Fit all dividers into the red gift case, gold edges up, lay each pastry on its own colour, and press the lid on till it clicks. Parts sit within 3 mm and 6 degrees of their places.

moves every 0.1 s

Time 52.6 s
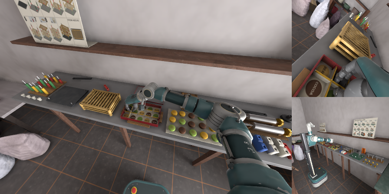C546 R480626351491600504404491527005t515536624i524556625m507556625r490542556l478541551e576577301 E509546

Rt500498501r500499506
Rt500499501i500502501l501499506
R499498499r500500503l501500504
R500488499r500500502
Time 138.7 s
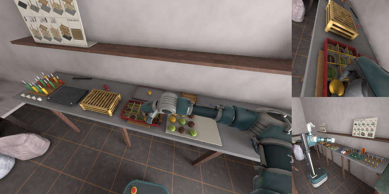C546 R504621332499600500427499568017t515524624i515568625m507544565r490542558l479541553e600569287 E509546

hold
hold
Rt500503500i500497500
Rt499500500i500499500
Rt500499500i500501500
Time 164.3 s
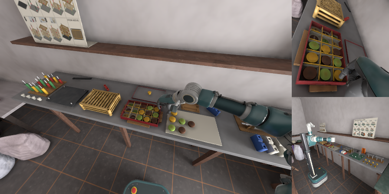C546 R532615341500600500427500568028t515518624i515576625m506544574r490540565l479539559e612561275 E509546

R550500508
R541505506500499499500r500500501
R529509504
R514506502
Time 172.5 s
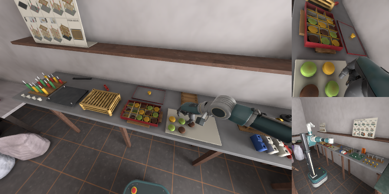C546 R557618328500600500440500580028t515518624i515576625m507544574r490541566l479539560e624559248 E509546

hold
hold
R498506499
R498512500
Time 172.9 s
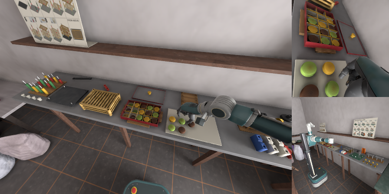C546 R557619328500600500440500580028t515518624i515576625m507544574r490541566l479539560e624559248 E509546

R499514500
R499513499500499500500
R499508499
hold
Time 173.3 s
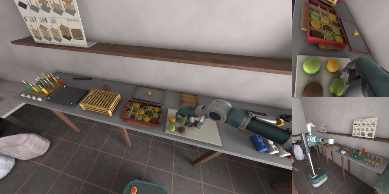C546 R557624328500600500439500580028t515518624i515576625m507544574r490541566l479539560e624561248 E509546

hold
hold
Rt500505500i500495500
hold
Ri500495500
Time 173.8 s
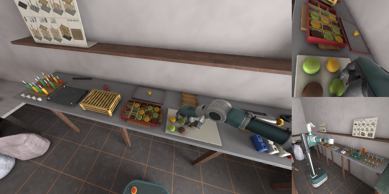C546 R557624328500600500439500580022t515521624i515572625m507544574r490541566l479539560e624561248 E509546

Rt500504500i500495500
Ri500496500
Rt500502500i500497499
Rt501505499i501494498m500500497r500500497l500500497
hold
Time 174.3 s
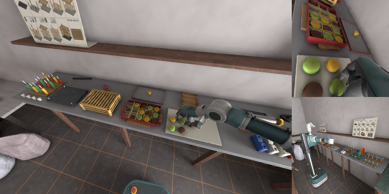C546 R557624328500600500439500580020t515522624i515570625m507544573r490541564l479539558e624561248 E509546

R498499499t501507499i501493499m500500497r500500497
R498496499m500500497r500500497l501500498
R499491499m500500497l501501498
R499486500t500506499m500500497r500500497l501501498
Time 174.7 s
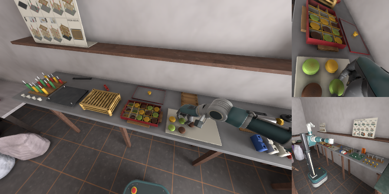C546 R557622328500600500439500580018t515523624i515569625m507544569r490540561l479540555e624560248 E509546

R490483502m500500497l500500498
R475482506500499500500e495495519
R461486510500498500500i500495499m500501498r500501498l500501498e489497533
R451493514500497500500
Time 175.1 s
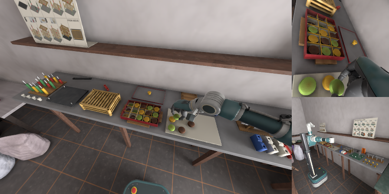C546 R545616332500600500438500578018t515523624i515569625m507544566r490541559l479540553e622559256 E509546

R446498514500496500500
R445499514500496500500
R446498514501497500500
R446498514501497500500e468504542
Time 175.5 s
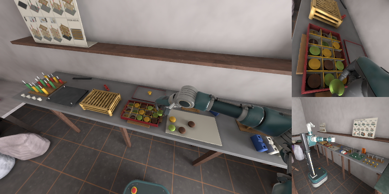C546 R522615339500600500434500575018t515524624i515569625m507545566r490541558l479541553e611562277 E509546

R446498514501496500500e464500541
R446499514500496500500
R447499514500497500500
R446499514501497500500
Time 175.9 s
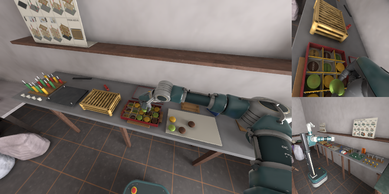C546 R499615345500600500430500571018t515524624i515569625m507545566r490541558l479541553e594563294 E509546

R452502512501497500500
R463507509500497500500
R477508505e480503510
R490505501
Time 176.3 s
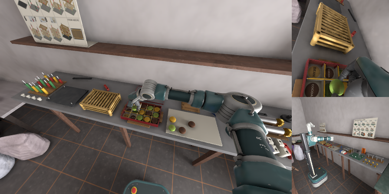C546 R485617349501600499427501568018t515524624i515569625m507545566r490541558l479541553e580565302 E509546

hold
R500499499501500501500
hold
hold
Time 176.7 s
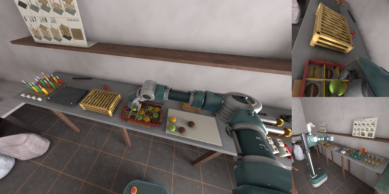C546 R485617349500600500427500568018t515524624i515569625m507545566r490541558l479541553e580565302 E509546

R498503499
R498507499
R498508500
R499507500
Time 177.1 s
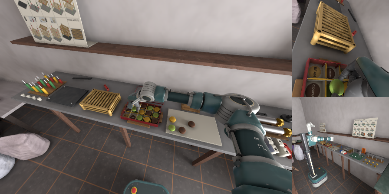C546 R485620349500600500427500569018t515524624i515569625m507545566r490541558l479541553e580566302 E509546

R499504499
hold
hold
Rt500503500i500497500
Rt500499500i500499500
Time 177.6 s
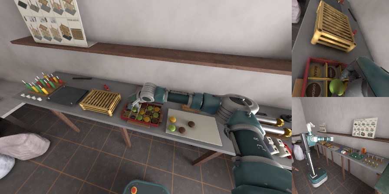C546 R485621349500600500427500569018t515524624i515569625m507545566r490541558l479541553e579567302 E509546

Ri500501500
Rt500498500i500502500
Rt500498500i500503500
Rt500497500i500503500
Rt500496500i500505500m500499503r500500502l500499502
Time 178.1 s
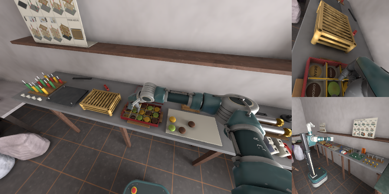C546 R485621349500600500427500569022t515521624i515572625m507545566r490541558l479541553e580567302 E509546

Rm500499505r500498503l500500503
Rm500500506r500499506l500499503
Rm499500505l500500503
R502495498t500499500i500501500
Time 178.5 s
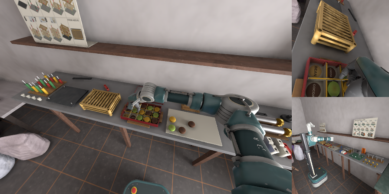C546 R485621349500600500427500569027t515518624i515576625m507544572r490540563l478540556e580567302 E509546

R507487497m500500502r500500502l500500502
R519485494m500500501r500500502
R536491489m500500501
R547497485l500500501e540494475
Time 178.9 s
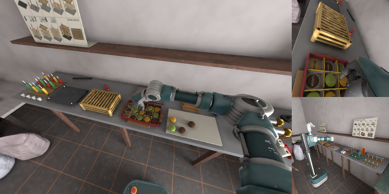C546 R494616347500600500427499569028t515518624i515576625m506544574r490540566l478540558e588564298 E509546

R550499484
R549499484l500499501
R549499484l501499501
R549499484499499499500
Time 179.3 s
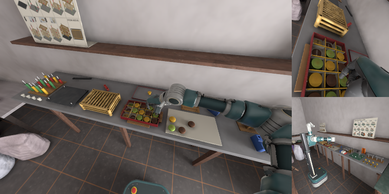C546 R516616340499600501427499569028t515518624i515576625m506544574r490540566l478539559e606562283 E509546

R549499484
R549499484e528493459
R549498485e526492457
R549498485e523491456
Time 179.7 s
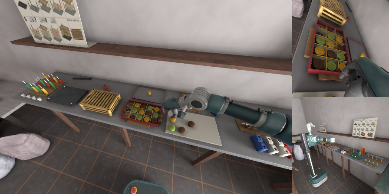C546 R538615333500600500427500568028t515518624i515576625m506544574r490540566l479539560e618560265 E509546

R549499484
R549499484
R549499485
R543503486
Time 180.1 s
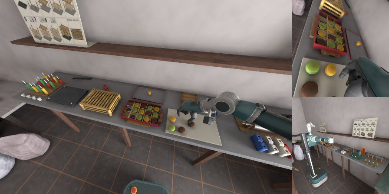C546 R560615327500600501427499568028t515518624i515576625m506544574r490540566l479539560e625557245 E509546

R533508489
R520508494
R507504497
hold
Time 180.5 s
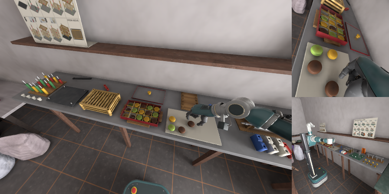C546 R570617323500600500427500568028t515518624i515576625m506544574r490540566l479539560e626557238 E509546

hold
hold
R499506500
R498512500
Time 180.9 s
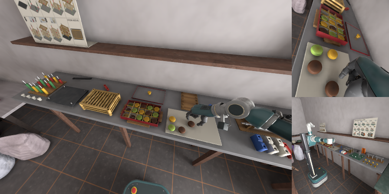C545 R570618324500600500427500568028t515518624i515576625m506544574r490540566l479539560e626557238 E509546

R498515500
R498513499
R499508499
hold
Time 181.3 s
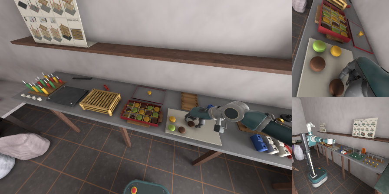C546 R569624324500600500427500568028t515518624i515576625m506544574r490540566l479539560e626558239 E509546

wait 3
Rt500503500i500497500
Rt500505500i500495500
Ri500495500
Rt500504500i500495500
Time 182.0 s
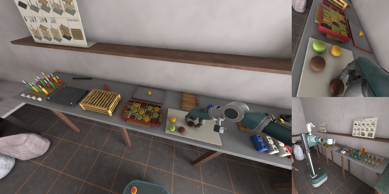C546 R569624324500600500427500568021t515522624i515572625m506544574r490540566l479539560e626558239 E509546

Rt500504500i500496500
Ri501496499m500500499r500500499
Rt501505499i501494499m500500497r500500497l500500497
R499497499t501505499
R499494499t501507499i500493499m500500497r500500497
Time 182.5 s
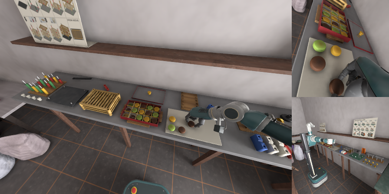C546 R569623324500600500427500568019t515523624i516570625m506544572r491540564l479539557e626558239 E509546

R498488500m500500497r500500497l500500498
R495484500m500500497l500501498
R481483502m500500497r500500497l500501498
R465484505m500500497l500501498e496497522
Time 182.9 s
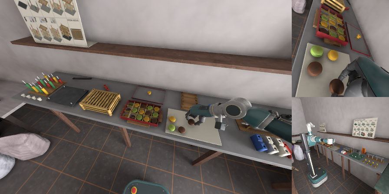C545 R566618324500600500427500568018t515524624i515569625m506544568r491540561l479540555e626558240 E509546

R452490507
R446495508m500501498r499501499l500501498
R444499507
R444499507t500507499i501493499
